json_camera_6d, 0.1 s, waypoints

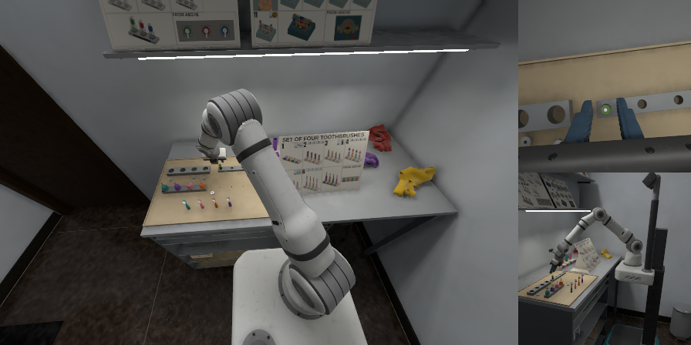R -216 -64 922, -1 23 97, 100 -3 2, 30. Base. Camera 759, 0 -63 -77
{"arm": {"position": [-0.216, -0.064, 0.922], "rotation": [-0.037, -0.972, 0.234, 0.999, -0.033, 0.020], "gripper": 0.030}, "base": [0.000, 0.000, 0.000]}

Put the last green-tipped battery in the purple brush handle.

{"arm": {"position": [-0.215, -0.049, 0.941], "rotation": [-0.026, -0.972, 0.233, 1.000, -0.023, 0.016], "gripper": 0.030}, "base": [0.000, 0.000, 0.000]}
